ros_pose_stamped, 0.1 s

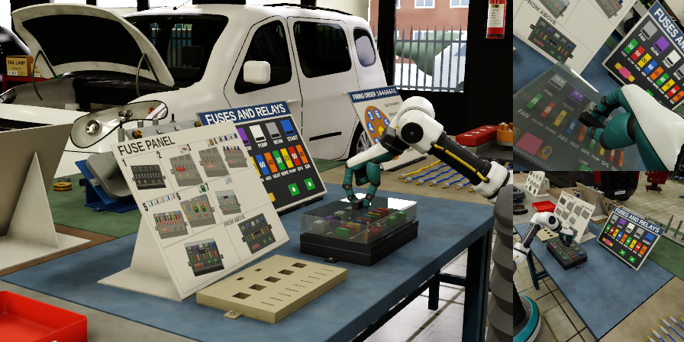R 450 -337 100, 2 -3 -100, 99 -16 3, 8, tips 17 35 125, 24 59 126, 8 58 126, -10 43 56, -22 42 51. Base. Camera 104 1147 457, 37 -91 -19, -93 -37 1
pose: {position: {x: 0.4499, y: -0.3367, z: 0.1002}, orientation: {x: 0.762, y: 0.647, z: -0.001, w: 0.019}}
gripper: {position: 0.0080}
thumb: {thumb_x: 0.0168, thumb_y: 0.0353, thumb_z: 0.1247}
index: {index_x: 0.0238, index_y: 0.0588, index_z: 0.1257}
middle: {middle_x: 0.0084, middle_y: 0.0577, middle_z: 0.1255}
ring: {ring_x: -0.0105, ring_y: 0.0430, ring_z: 0.0557}
little: {little_x: -0.0220, little_y: 0.0418, little_z: 0.0505}
base: {forward: 0.0000, left: 0.0000, turn_left: 0.000}

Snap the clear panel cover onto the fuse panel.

pose: {position: {x: 0.4487, y: -0.3347, z: 0.0972}, orientation: {x: 0.762, y: 0.647, z: 0.000, w: 0.022}}
gripper: {position: 0.0000}
thumb: {thumb_x: 0.0184, thumb_y: 0.0664, thumb_z: 0.1108}
index: {index_x: 0.0211, index_y: 0.0426, index_z: 0.1186}
middle: {middle_x: 0.0056, middle_y: 0.0436, middle_z: 0.1184}
ring: {ring_x: -0.0107, ring_y: 0.0432, ring_z: 0.0554}
little: {little_x: -0.0216, little_y: 0.0418, little_z: 0.0505}
base: {forward: 0.0004, left: -0.0001, turn_left: 0.000}
